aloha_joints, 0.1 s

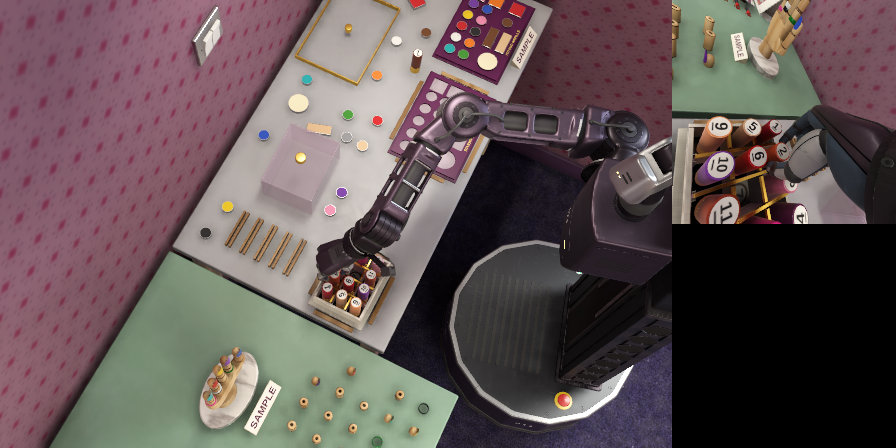R joints 97 -1 -110 73 -109 48 -123, 566 156 76, 0 -1 -100, 87 50 0, 17, tips 13 18 104, 13 58 106, 6 37 57, -8 35 50, -18 34 46. Torso joints 547. Base. Camera 474 688 1801, 6 -35 -94, -98 -21 2
[1.692, -0.015, -1.924, 1.275, -1.905, 0.839, -2.144, 0.21, 0.013, 0.018, 0.104, 0.013, 0.058, 0.106, 0.006, 0.037, 0.057, -0.008, 0.035, 0.050, -0.018, 0.034, 0.046, 0.547, 0.000, 0.000, 0.000]

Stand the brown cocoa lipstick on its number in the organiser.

[1.692, -0.015, -1.924, 1.274, -1.904, 0.840, -2.145, 0.23, 0.013, 0.018, 0.104, 0.013, 0.060, 0.106, 0.006, 0.037, 0.060, -0.008, 0.034, 0.053, -0.018, 0.033, 0.048, 0.547, 0.000, 0.000, 0.000]
